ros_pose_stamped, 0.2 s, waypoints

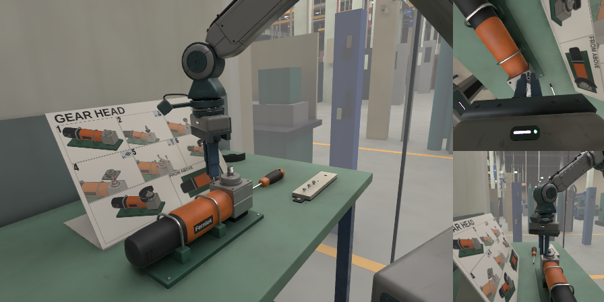R 502 279 123, 0 0 -100, 100 -8 0, 8. Base. Camera -12 522 313, 85 -46 -25, -49 -87 -6
pose: {position: {x: 0.5022, y: 0.2789, z: 0.1229}, orientation: {x: 0.735, y: 0.678, z: -0.002, w: 0.000}}
gripper: {position: 0.0078}
base: {forward: 0.0000, left: 0.0000, turn_left: 0.000}

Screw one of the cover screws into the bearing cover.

pose: {position: {x: 0.5022, y: 0.2791, z: 0.1112}, orientation: {x: 0.735, y: 0.678, z: -0.002, w: -0.004}}
gripper: {position: 0.0002}
base: {forward: 0.0006, left: 0.0000, turn_left: 0.001}
